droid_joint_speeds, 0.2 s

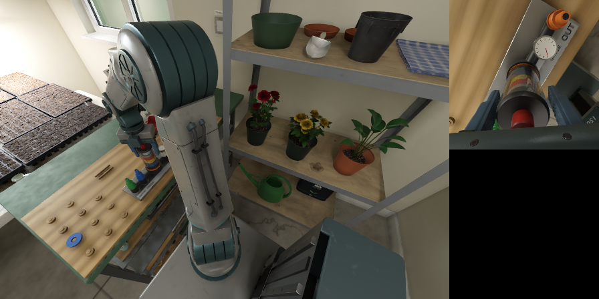R joints 46 11 35 117 -8 54 -136, 448 -100 970, 0 0 -100, -78 -63 0, 63. Torso joints 449. Base. Camera -33 84 1458, 37 -55 -75, -83 -56 0

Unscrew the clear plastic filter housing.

[-0.02, 0.01, -0.01, -0.01, -0.01, 0.03, 0.06, 0.37, 0.000, 0.000, 0.000, 0.00]
